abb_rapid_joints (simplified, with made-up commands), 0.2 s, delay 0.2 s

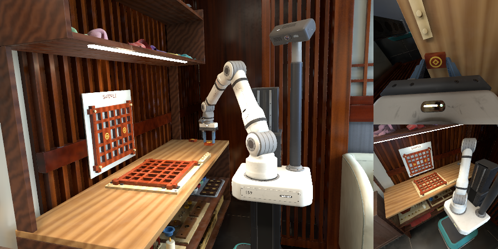R joints 135 26 104 0 50 -126, -305 -367 73, -1 0 -100, -15 -99 0, 52. Torso joints 401. Base. Camera 1335 142 455, -92 -37 -15, -37 93 -5
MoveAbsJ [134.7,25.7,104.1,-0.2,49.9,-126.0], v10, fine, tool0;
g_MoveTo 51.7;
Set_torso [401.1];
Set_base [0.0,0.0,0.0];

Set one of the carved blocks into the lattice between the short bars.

MoveAbsJ [124.0,20.7,109.5,0.1,49.5,-118.3], v300, fine, tool0;
g_MoveTo 41.7;
Set_base [-0.2,0.0,0.0];
